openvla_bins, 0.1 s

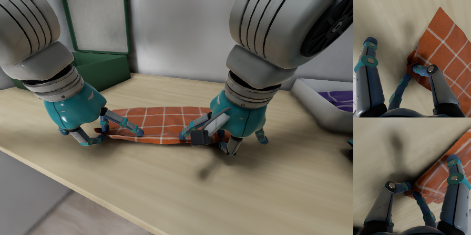R 98 47 272, 3 63 78, 7 -78 62, 9, tips 0 -12 121, 85 0 116, 0 10 120, -85 0 117. L -169 36 289, 2 63 78, 3 -78 63, 7, tips 0 11 122, 86 0 116, 0 -10 121, -87 0 116. Base. Head 4 34. Camera 1014, 0 -83 -56

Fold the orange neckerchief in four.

128 128 127 126 128 128 82 128 128 128 129 128 127 128 128 128 128 128 128 128 128 127 127 128 128 83 128 129 128 129 128 127 128 128 128 126 128 126 128 128 128 128 128
